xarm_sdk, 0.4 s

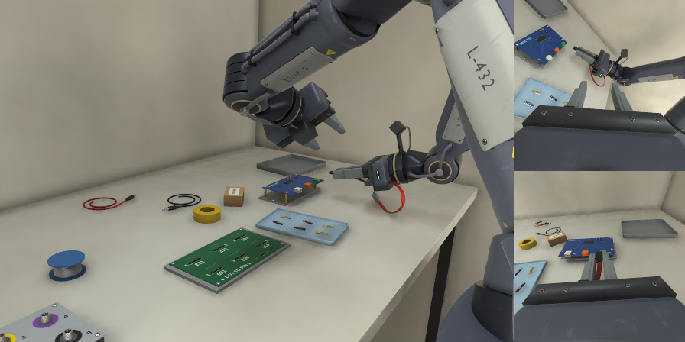R 433 -458 863, 96 -8 -26, -8 -100 0, 13. L 411 -258 988, -27 -85 -45, -78 -8 62, 46. Base. Camera 181 470 1131, 43 -86 -27, -89 -46 3
right.set_servo_cartesian([432.9, -457.7, 863.1, -179.4, -74.6, -5.3])
right.set_gripper_position(100)
left.set_servo_cartesian([411.4, -257.7, 987.7, 125.7, -40.3, -42.5])
left.set_gripper_position(356)
base.move(0.0, 0.0, 0.0)

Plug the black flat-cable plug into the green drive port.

right.set_servo_cartesian([449.2, -463.5, 839.1, -179.1, -74.6, -9.9])
right.set_gripper_position(0)
left.set_servo_cartesian([410.2, -234.7, 993.5, 140.4, -48.4, -52.7])
left.set_gripper_position(387)
